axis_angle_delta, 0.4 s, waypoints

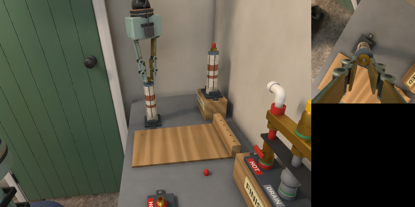R 720 245 244, 0 0 -100, 91 41 0, 26. Base. Camera 737 -580 534, 0 89 -46, 100 -5 -9

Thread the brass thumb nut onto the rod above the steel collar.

position: -0.6 -0.1 0.1; rotation: 0.00 0.00 -1.00 37.7; gripper: 1.7
base: 0.0 0.0 0.0
